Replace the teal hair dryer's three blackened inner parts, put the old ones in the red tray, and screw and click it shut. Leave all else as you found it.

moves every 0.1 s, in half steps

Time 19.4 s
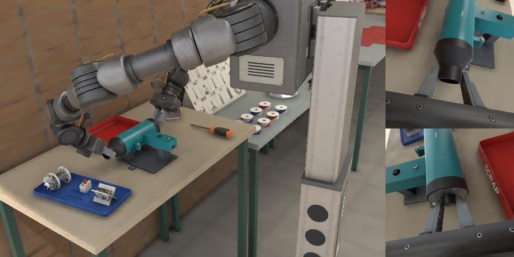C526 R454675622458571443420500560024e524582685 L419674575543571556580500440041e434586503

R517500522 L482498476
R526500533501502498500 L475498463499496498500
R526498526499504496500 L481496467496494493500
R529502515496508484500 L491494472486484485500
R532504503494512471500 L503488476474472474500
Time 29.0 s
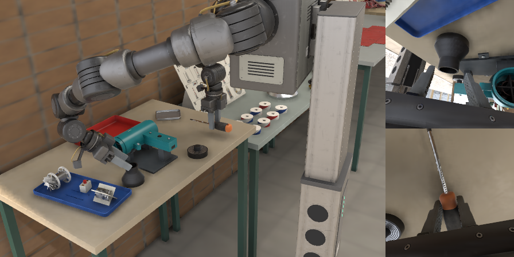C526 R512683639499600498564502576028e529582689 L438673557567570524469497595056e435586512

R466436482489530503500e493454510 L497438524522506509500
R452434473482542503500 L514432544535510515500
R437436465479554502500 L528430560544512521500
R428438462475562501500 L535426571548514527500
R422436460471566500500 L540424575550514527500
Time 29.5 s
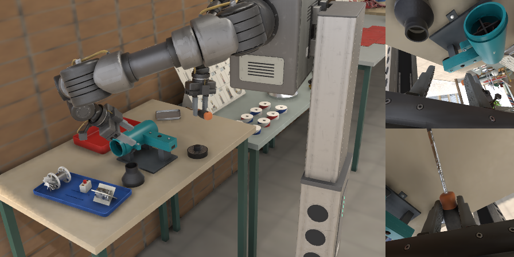C526 R496666630493598481592514537028e528572691 L444654572557570543484458589056e432581492

R422436460468566497500 L542424577550514529500
R422436460468564495500 L542424577549512533500
R422436460467562492500 L542424575546512535500
R424438461465560490500e496494499 L541426573544510534500
R431444465467554490500e493494496 L536434567540510533500e501500498
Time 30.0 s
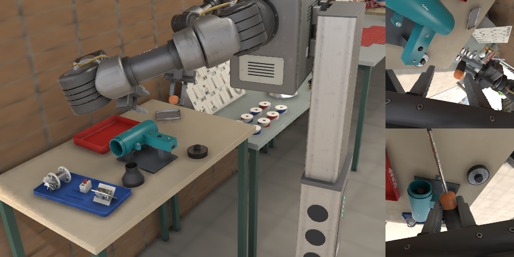C526 R477651621483591461598510481028e528569692 L454635590544563564509426567056e433581484

R446454471474544490500 L530446555533508529500e499498504
R460468480481530492500 L524458540523506521500
R475480486488518497500 L515474525513502512500
R490490493494510498500 L507488511507500506500
hold
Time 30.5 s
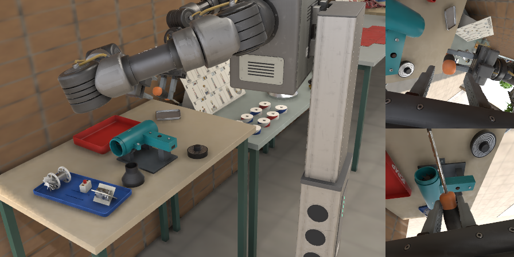C526 R467643616477585453590500456028e526569691 L459626599536557573525418552056e433581486

hold
hold
L505510512
L511522526
L521534542
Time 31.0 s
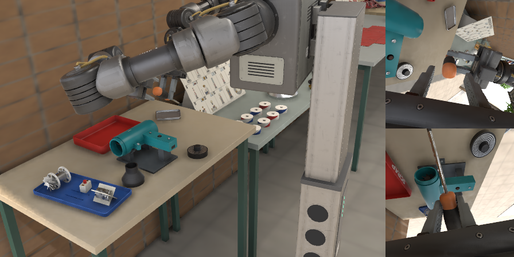C526 R467643616477585453589500455028e526569691 L460629603536557573525418551056e433583488

L528542552498500501500
L528542552
L522534544
L514524529
L508512515
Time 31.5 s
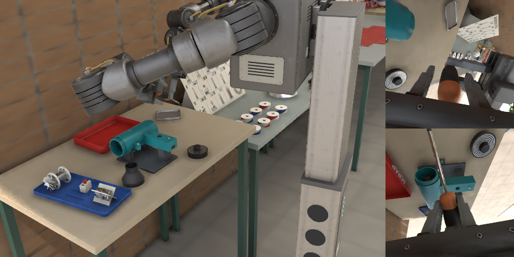C526 R467643616477585453589500455028e526569691 L466638614536558573526419552056e435590501

L503504505
hold
hold
L500500500500500500460
L500500500500500500460
L501500498500500500460
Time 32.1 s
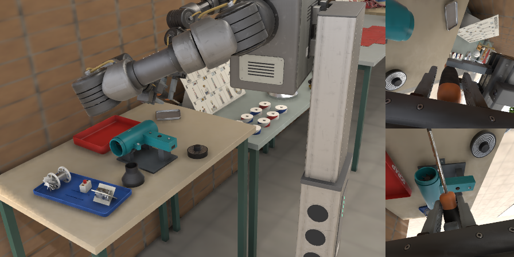C526 R467643616477585453589500455028e526569691 L466638615536558573526419552040e435590502

L502500499500500500460
hold
hold
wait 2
R498498499500500500526
hold
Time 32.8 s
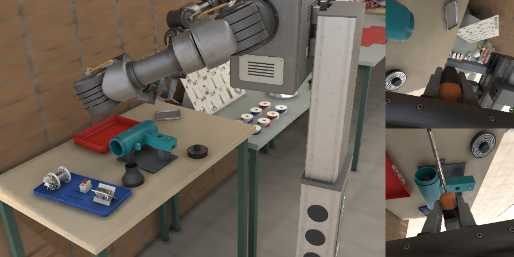C526 R467643616477585453590500456028e526569691 L466638614536558573525419552029e436590502

hold
R500500500
hold
hold
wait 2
R503490505
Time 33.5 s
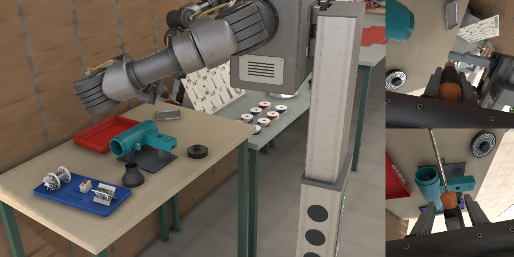C526 R467643616477585453590500455054e526569691 L467638614536558573526419552029e436590502

R507480511
R511466520
R516456530
R525452549 L502496494495500503500
R536458563 L502494486488498505500
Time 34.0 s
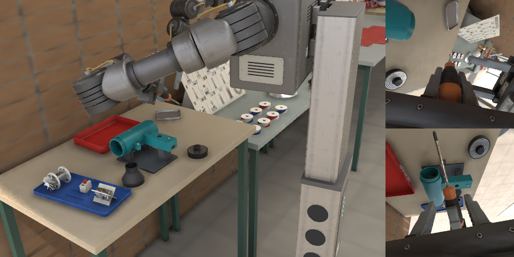C526 R471634623477585453589500455054e533563696 L467638614536560572526420554029e435590502

R544472578 L506488473474498509500
R549486588e584478540 L509484461462496516500
R551494594 L511478449450496521500
R553498597 L512476439441496522500
R555500598 L509472434439494524500e497376593
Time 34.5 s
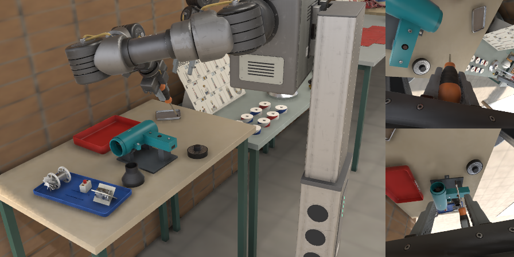C526 R484630646477585453590500455054e555558706 L469634602523586546533449579029e431570514

R553500595 L508470431440492526500
R548500585 L508472438445494523500e527360598
R540500570 L506474445453494519500e537366586
R529500550 L502480459466496515500e539406566
R516500530 L502488473478498510500e527448541
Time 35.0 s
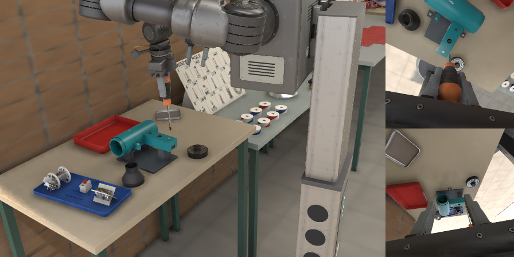C526 R496630668477585452590500456054e572556709 L471627588503600505534495594029e438539536

R507500512 L500496485488498505500e516472524
R499500502 L498502493e509484511
Le503492503
L500502500
hold
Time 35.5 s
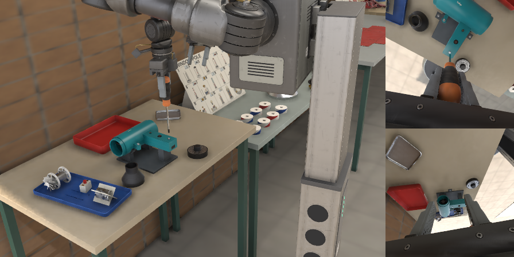C526 R497630669477585453590500456054e573556709 L470627586500600499533500594029e440535539

hold
L501502498500550500500
L499504498499600502500
L498502499501618502500e507482504
L500498500502620501500
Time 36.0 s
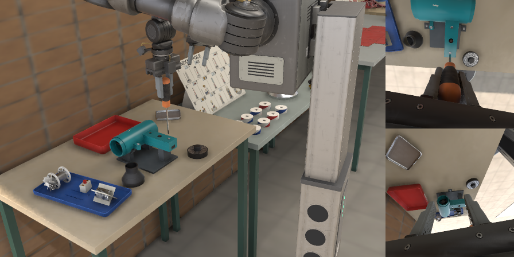C526 R497630669477585453590500455054e573556709 L470628586499600500580501560029e441533540

L501498498500620500500
L499500498500618500500
L498500499500622500500e504482499
L500498500500620500500
L500498500500620500500
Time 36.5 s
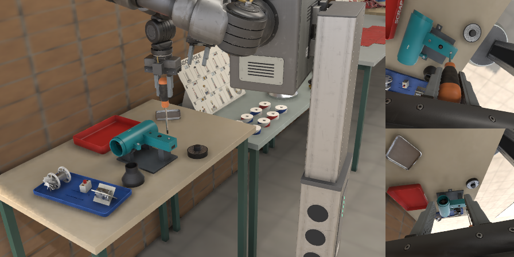C526 R497630669477585453590500455054e573556709 L470628586499600501594501465029e442529540

L500498500500622500500
L500500500500620500500e506482502
L501500498500620500500
L500498500500620500500
L500498500498612499500
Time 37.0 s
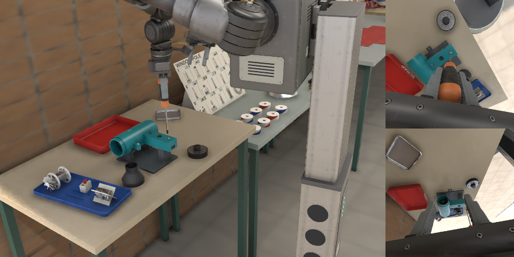C526 R497630669477585453590500455054e573556709 L470628586500600502509502400029e443525540

L500502500498572499500
L500504500
L500502500500504500500
hold
hold
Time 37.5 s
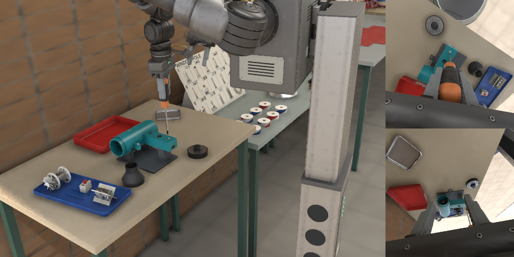C526 R497630669477585453590500456054e573556709 L470629586501600500466501406029e444524541

L502514499500514500500
L505526497501526498500
L504528499501518498500
L500520500500500500500
L500510500502470501500e499508502
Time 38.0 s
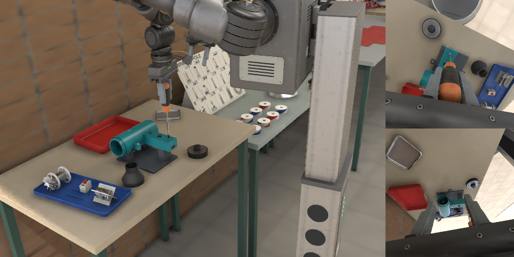C526 R497630669477585453590500455054e573556709 L471633586502600500456501410029e444528542

L501512498502438501500e496512499
L500512500500410500500
L500512500501394498500
L498510499501388498500
L500510500502386499500
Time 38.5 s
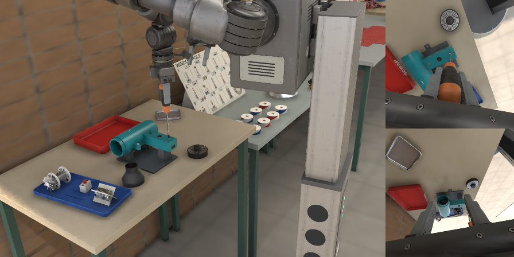C526 R497630669477585453590500455054e573556709 L471633586500600501525501403029e442530542

L500510500502386499500e494522498
L500510500502386499500e498520501
L499508502501386498500
L499508502501386498500
L500508500502388499500
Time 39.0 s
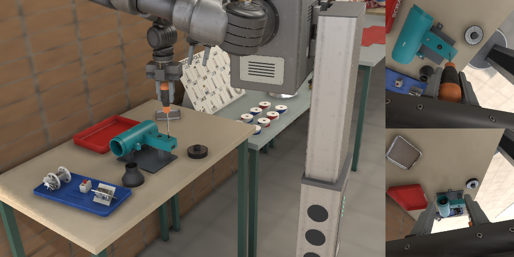C526 R497630669477585453590500456054e573556709 L471633586499600501596501473029e441534541

L500508500502386501500
L500508500502386499500e496520499
L500508500502386499500e495518496
L499508502502386499500e496522499
L499508502501386498500e498506499
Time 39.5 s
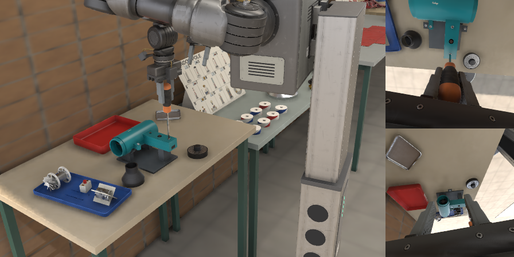C526 R497630669477585453590500456054e573556709 L471633586498600499564502577029e440538541

L500508500502386499500e502494501
L500508500502386501500
L500508500502388501500
L498508499501386498500e495508494
L498508499502386499500e501496498
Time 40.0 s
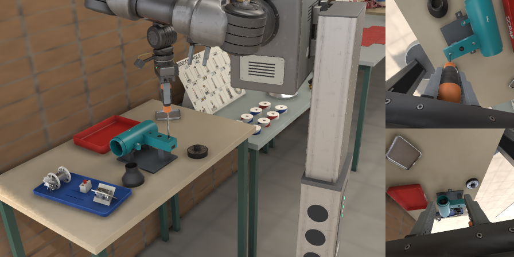C526 R497630669477585453590500455054e573556709 L471633586499600498475501597029e440538541

L500508500502386501500e500504500
L500508500500386500500e495518496
L500508500500386500500e492524493
L498508499501388498500e497504495
L498508499502388499500e498496493
